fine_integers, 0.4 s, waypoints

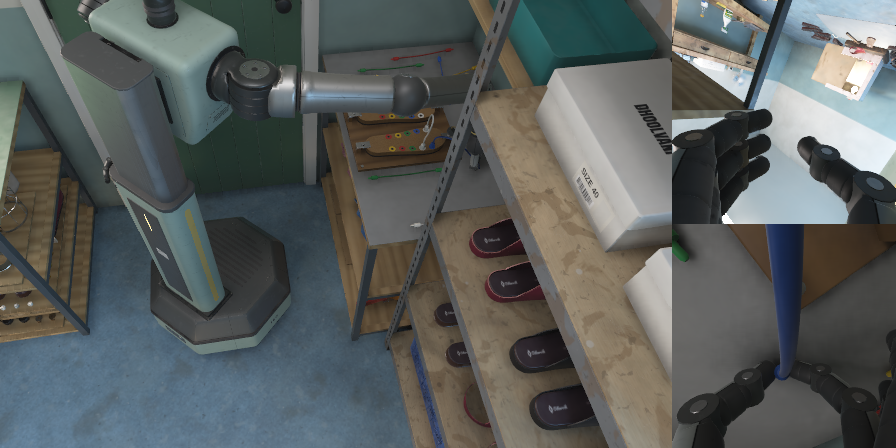R 581 -664 805, 12 -17 -98, 97 23 7, 7, tips 0 -15 144, 23 87 141, 0 10 145, -23 88 140. L -80 304 652, -99 -9 -6, 11 -95 -30, 22, tips 0 21 145, 23 -19 147, 0 -19 147, -23 -19 147. Base. Camera -577 -866 2089, 46 28 -84, 57 -82 4
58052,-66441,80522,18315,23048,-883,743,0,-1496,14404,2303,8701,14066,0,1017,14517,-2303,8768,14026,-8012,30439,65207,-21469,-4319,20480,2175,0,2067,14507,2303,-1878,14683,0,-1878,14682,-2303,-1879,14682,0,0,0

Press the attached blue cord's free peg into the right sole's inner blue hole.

59684,-63439,86601,15235,24906,-2320,0,0,-468,14030,2303,7956,14444,0,-533,13847,-2303,8068,14426,-8024,30538,65162,-21529,-4338,20431,2177,0,2131,14510,2303,-1846,14697,0,-1846,14697,-2303,-1847,14697,0,0,0
